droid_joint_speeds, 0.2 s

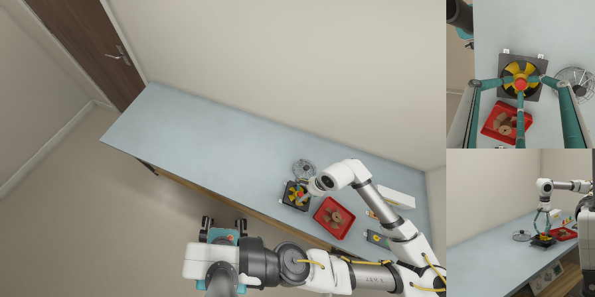R joints 80 96 -65 128 -84 96 -107, 324 -376 79, 0 0 -100, 75 -66 0, 35, tips 0 -24 200, 21 12 200, -20 11 199. Torso joints 278. Base. Camera 123 -6 932, 45 4 -89, 8 -100 -1

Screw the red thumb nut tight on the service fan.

[-0.06, 0.01, 0.07, -0.01, 0.01, -0.01, -1.97, 0.80, 0.000, 0.000, 0.000, 0.000, 0.000, 0.000, 0.000, 0.000, 0.000, 0.000, 0.000, 0.000, 0.00]
